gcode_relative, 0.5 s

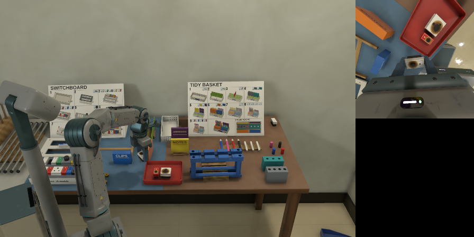R 348 350 117, 0 0 -100, 17 -99 0, 49. Base. Camera -20 -776 1064, 37 76 -54, 89 -46 -2

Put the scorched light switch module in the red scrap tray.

G91 G1 X103.9 Y-71.1 Z-17.0 A0.1 B-0.1 C-30.1 S38.6
